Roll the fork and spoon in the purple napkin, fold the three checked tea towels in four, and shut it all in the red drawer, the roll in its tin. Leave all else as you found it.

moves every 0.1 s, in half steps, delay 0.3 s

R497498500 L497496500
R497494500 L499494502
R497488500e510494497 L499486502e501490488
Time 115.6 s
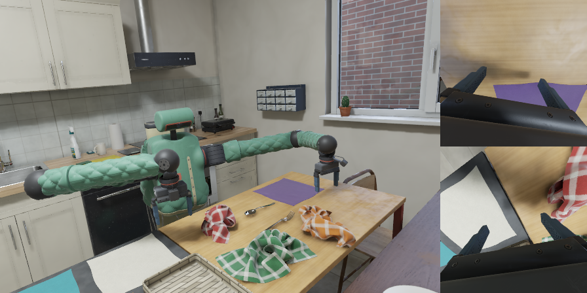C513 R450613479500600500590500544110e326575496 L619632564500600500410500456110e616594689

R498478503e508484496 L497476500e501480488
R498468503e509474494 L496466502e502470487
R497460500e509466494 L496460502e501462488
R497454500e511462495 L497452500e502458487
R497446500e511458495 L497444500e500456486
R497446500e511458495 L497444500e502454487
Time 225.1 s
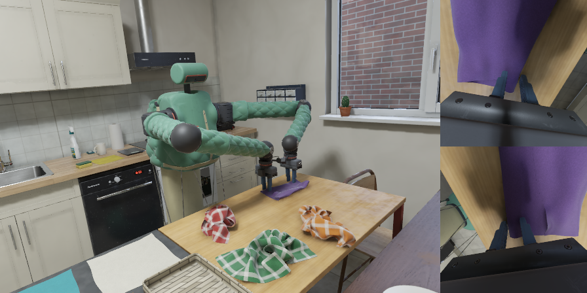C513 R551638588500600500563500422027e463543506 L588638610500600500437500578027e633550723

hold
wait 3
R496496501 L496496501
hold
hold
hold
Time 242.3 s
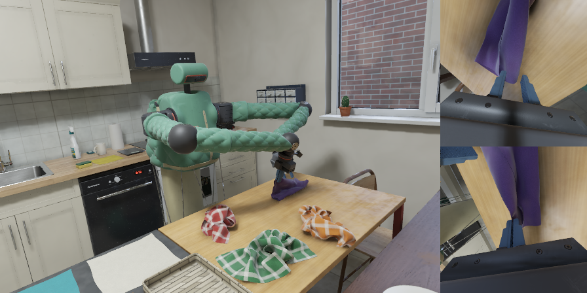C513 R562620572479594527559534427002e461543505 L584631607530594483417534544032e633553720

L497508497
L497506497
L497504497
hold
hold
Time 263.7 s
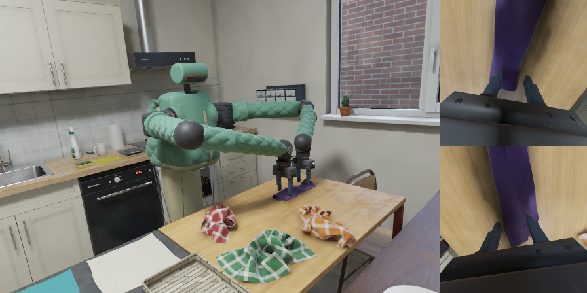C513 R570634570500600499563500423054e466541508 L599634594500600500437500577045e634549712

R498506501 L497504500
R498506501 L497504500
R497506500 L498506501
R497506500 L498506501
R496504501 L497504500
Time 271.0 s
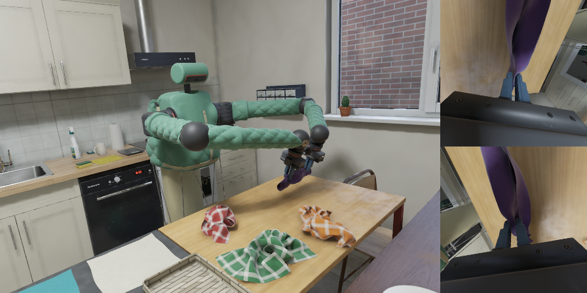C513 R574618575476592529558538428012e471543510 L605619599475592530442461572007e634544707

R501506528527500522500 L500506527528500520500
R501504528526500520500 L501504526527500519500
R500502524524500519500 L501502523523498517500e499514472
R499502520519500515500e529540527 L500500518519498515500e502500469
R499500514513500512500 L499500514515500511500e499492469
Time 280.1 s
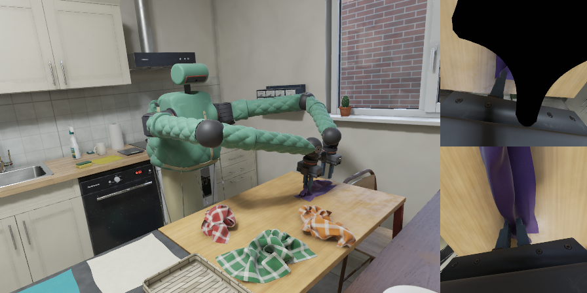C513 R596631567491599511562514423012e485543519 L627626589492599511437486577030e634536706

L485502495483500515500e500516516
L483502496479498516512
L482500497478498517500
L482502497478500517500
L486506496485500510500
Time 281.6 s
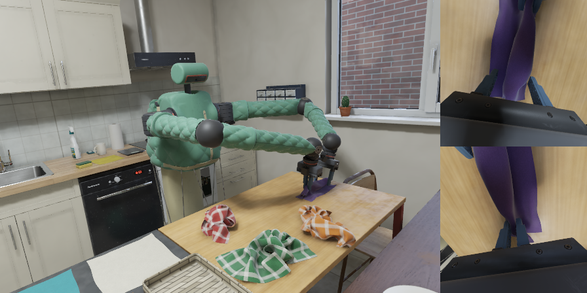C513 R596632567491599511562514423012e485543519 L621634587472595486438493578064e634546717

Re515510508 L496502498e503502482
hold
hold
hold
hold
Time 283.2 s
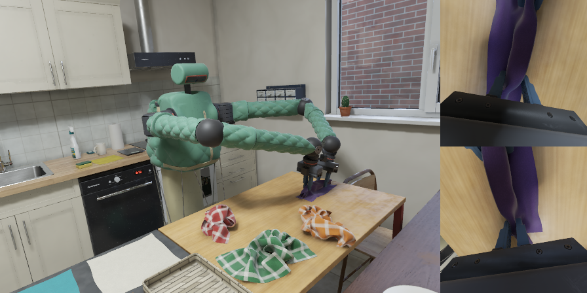C513 R596632567491599511562514423012e485542519 L620637587471595486439493579033e634546716

L497496500500500500490
L497496500500500500490
L497498500499500498492
L497498500499498498492
L497496500500498500492
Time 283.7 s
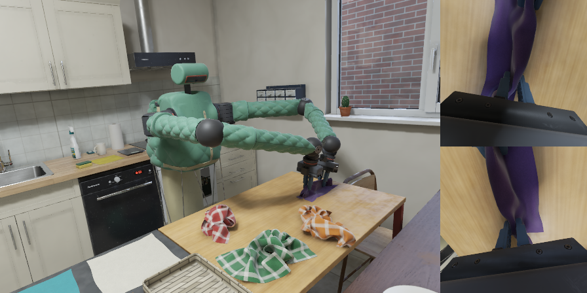C513 R596631567491599511562514423012e485542519 L620637587471595486439493579016e634546716

hold
hold
hold
hold
hold
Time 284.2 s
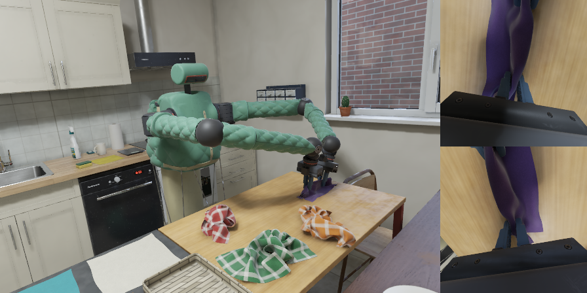C513 R597631566492599511562514423012e485542519 L620637587471595487441493580014e634546716

R497496503 L500494497
R497492500 L500490497
R497488500 L502486496
R497486500 L502484496
R499480498 L502480496499496498494
R500474497 L502476496499496498494
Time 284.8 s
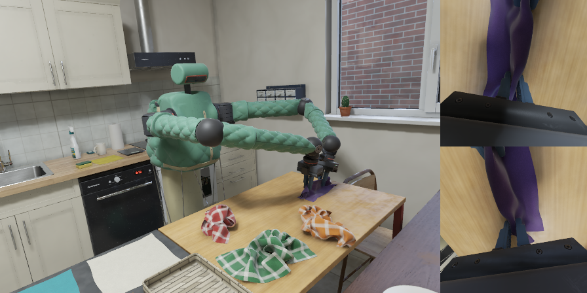C513 R597631566492599511562514423012e485542519 L620636587471595487441493580014e634546716

R502472496500500500495 L502472496500496500495
R502474493500500500495 L503474495
R508476488497500497495 L511476488497498497500
R515478481493500495500 L518478481493498495500e501496480
R518478479493500495500 L523480477492496494500
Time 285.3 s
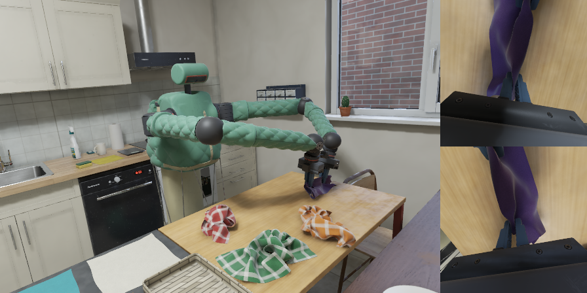C513 R598626565492599511562514423010e485540519 L621632586471595486440493579008e634545716

R517478477493500495500 L524478476493496492500
R517480477493500495500 L523478475493498492500
R519478476492500494500 L524478473492498491500
R528484468489500491500 L533484465488496489500
R538492459485500486500 L544490456485496486500e502506466
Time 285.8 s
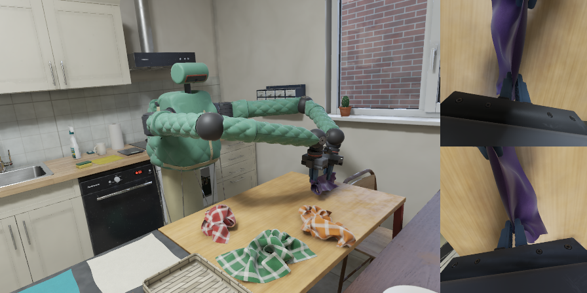C513 R602621560495600506563508423007e486536520 L626627581475595482440499580008e634543715

R541498456485500486500 L547496453484496485500e502506463
R541498453484502485500 L548496452484496485500e502510463
R540498454484502485500 L548496452484498485500e501508465
R540498454484500485500 L548494452484498485500
R540496454484500485500 L548492452483496483500
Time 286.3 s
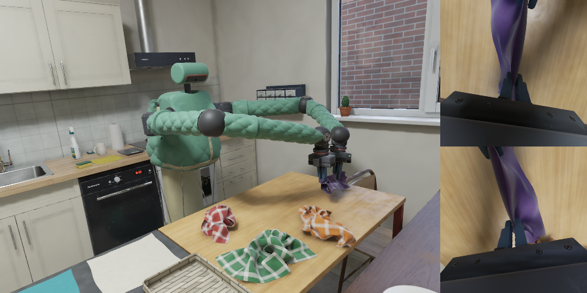C513 R610619552504600497563495423007e488533522 L634624572483595473440512579008e634542710

R540496454484500485500 L547494453483496483500
R534506463484500485500 L541504462483496483500
R526518466483500483500 L535512467483496483500
R523522469483502483500 L533514468483496483500e499520474
R523522472483502483500e517522517 L530514468484498482500e499518469
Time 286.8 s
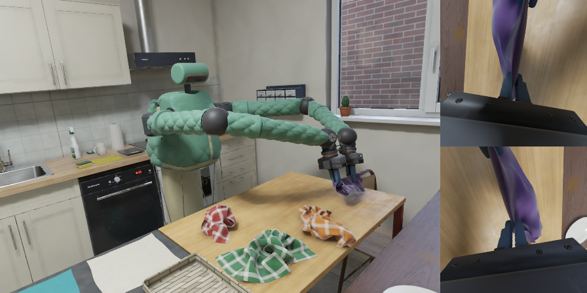C513 R623619539518597482561475425007e492532525 L648624558496591458444533576008e634544704

R519520476484502485500 L524514473485498483500e499520472
R513518481487500488500 L518512479485496486500
R511516482488500489500 L517508480485496489500
R511512482489502488500 L515506481488498489500
R508516482489502488500 L515508481488498489500
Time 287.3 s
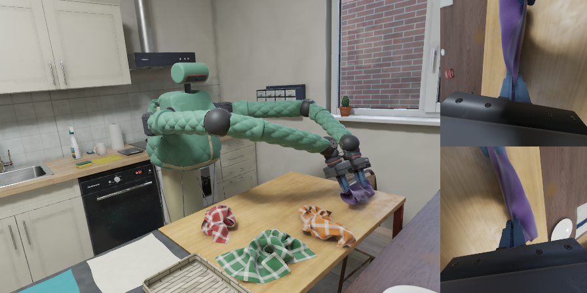C513 R631625531532589467555455430003e494534527 L657629550509584447451550571008e634547701

R508516482488500489500e520524517 L515508481488498489500
R508512482489500491500 L514506482489498491500
R508508482493502492500 L514502482491498492500
R510508484495502494500 L514502482491496492500
R510508484493500495500 L514502482492496494500
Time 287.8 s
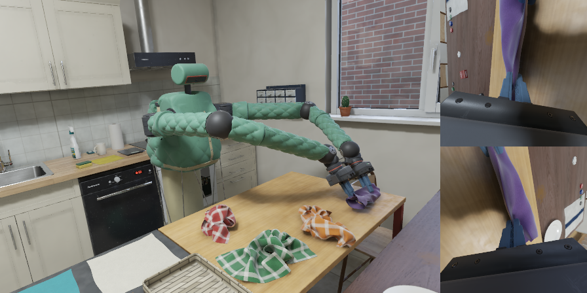C513 R634629526540582459550443434003e495536528 L661632545517577439456562566008e634550698

R507506486493500495500 L512500487493498495500
R504504489495502494500 L509498489492498497500
R501502492 L506496492
R499502493497500497500 L503496495496498498500
L502496499
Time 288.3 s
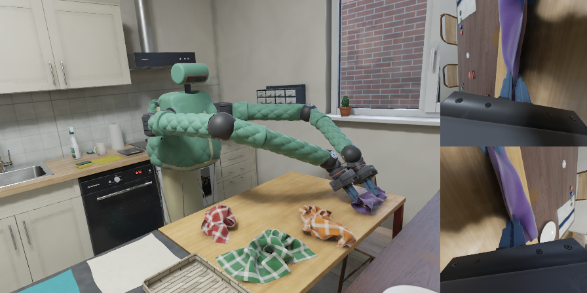C513 R638632521545576453545436438003e497538529 L666635539522571433462569561008e634553695

L500496500
hold
hold
R491508505
R487516509500502503508 L498494501498496501510
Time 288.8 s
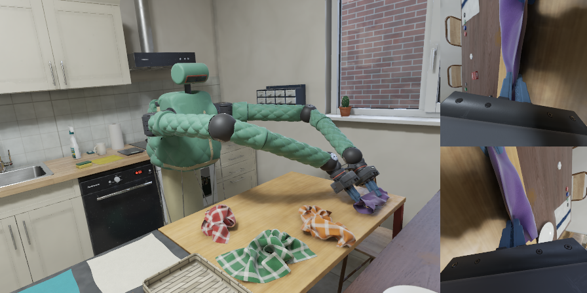C513 R639632520547574452543433440003e497539529 L667635538523569431463571560008e634555695

R490512506 L500492500
R494500500500500500518 L502490499498496501510
R500490494 L500490497
R500490494500500500511 L499490496500500500511
R502490496 L498490494
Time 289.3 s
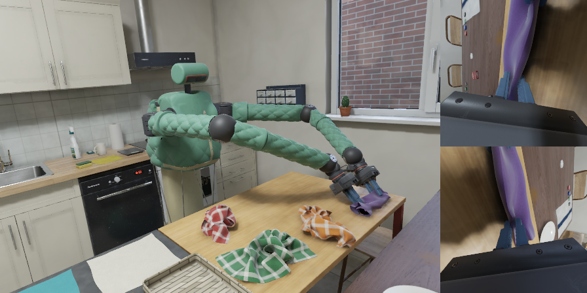C513 R639635521546574451544433440010e498540530 L667635538523569431463571559018e633554694

R502490496 L497490497
L497492497
R496494501 L496494501
R488488508 L488488511
R482478516500500500503 L482478519500500500503
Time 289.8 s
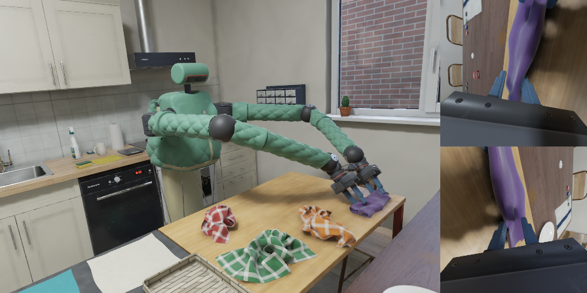C513 R640633520546574451544433440032e498540530 L668633536524569431462571559032e633554693

R480474523 L477474523
R480474526500500500504 L476474521e501492504
R480476523 L479476521
R479476521501500502503e504492505 L479476521500498500504
R479470521504500507500 L477472523505492506500
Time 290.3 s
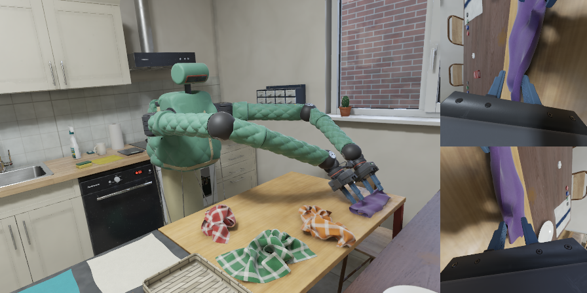C513 R637630522546574451544433440033e496537528 L666630539524569431462572559035e634553698

R477462523509500513503 L479466524509484511503
R476460524512500516500 L479464524512480514500
R476460524510500518503 L477464525512480514503
R477460525510500518500 L479462524512482514500
R475462520510500518500 L476466524512484514500
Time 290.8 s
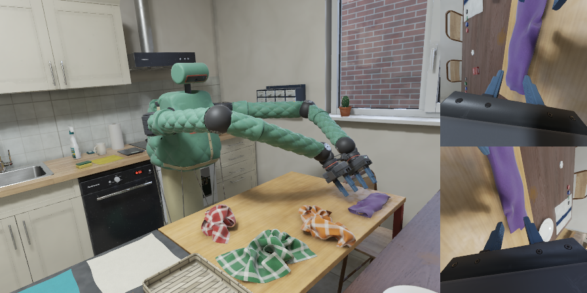C513 R633624528544577453546436438042e494530527 L662624545525571434458569558042e634548703

R465468499515500517500 L460472522518490514500
R455478476516500515500 L445480519523498511500
R447482461518500514500 L435484517526502512500
R447484464518500514503 L435486517526502512503
R448482465519502515500 L435484517526502512500e498482462
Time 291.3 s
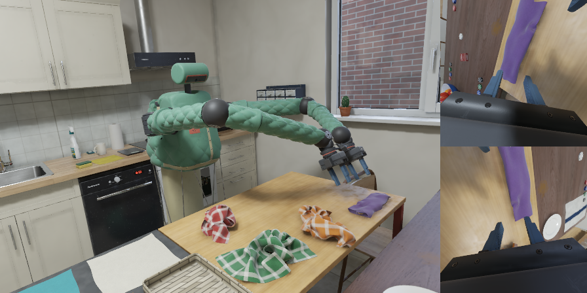C513 R627614534531587461555451433045e491524526 L656616551525581447440556557045e634543704

R450482467519502515500 L436484521526502512500e497478457
R450482464519500515500 L436482521526502512500
R448482465518500514500e484518485 L436484519525504513500
R448480465518500514500e487512488 L435482517525504513500
R448482465518500514500 L435482520526502512500
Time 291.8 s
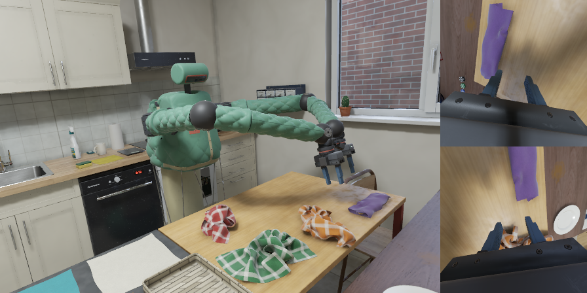C513 R614610524518596477560471426048e480525518 L640612556515593467436535568048e634536699

R448482465519500515503 L433482521527502513503
R453480467516500515500 L441482517525502513500
R470488481511500509500 L464488510515502508500
L486494505
hold
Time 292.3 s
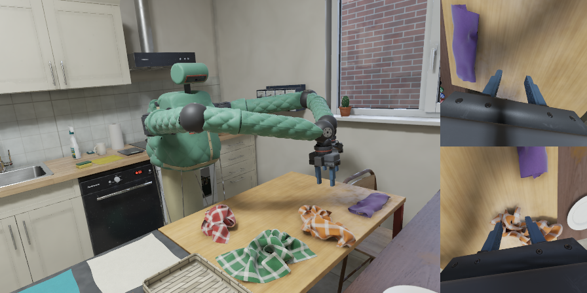C513 R599605514503600495563494422051e471526512 L621608562503600493435507576051e633531691

hold
hold
L496496501
hold
hold
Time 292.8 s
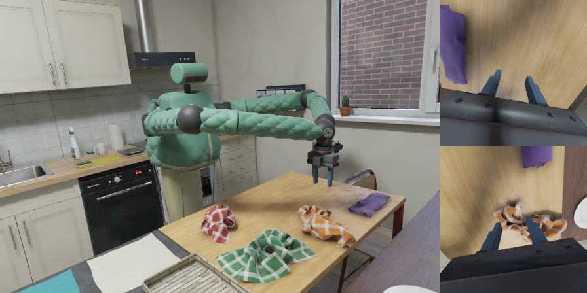C513 R596604511499600500563501422051e470526511 L617607564499600499436500576051e633531689

hold
hold
hold
R467484502505504490500 L491498492502494499500
R439470503513506481503 L484498488502488499500
